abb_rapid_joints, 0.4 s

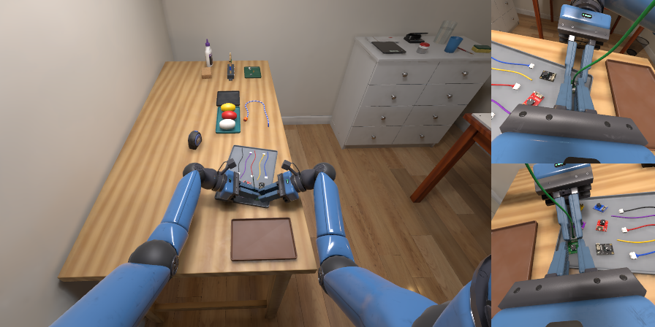R joints 16 25 73 60 -99 94, 598 -168 22, 15 84 -51, 98 -18 0, 21. L joints -16 42 43 62 -82 88, 607 -138 31, -15 -87 -47, -99 17 -1, 11. Torso joints 580. Camera 108 -14 708, 69 -13 -72, -18 -98 0
T_ROB_R: MoveAbsJ [16.2,24.6,73.4,59.7,-99.1,93.7], vmax, fine, tool0;
T_ROB_R: g_MoveTo 20.9;
T_ROB_L: MoveAbsJ [-15.9,42.0,43.2,62.4,-82.3,88.3], vmax, fine, tool0;
T_ROB_L: g_MoveTo 11.3;
Set_torso [579.9];

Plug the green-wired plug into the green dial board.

T_ROB_R: MoveAbsJ [16.2,24.7,73.3,59.7,-99.3,93.6], vmax, fine, tool0;
T_ROB_R: g_MoveTo 0.0;
T_ROB_L: MoveAbsJ [-16.1,41.6,44.8,61.4,-83.0,89.8], vmax, fine, tool0;
T_ROB_L: g_MoveTo 25.2;
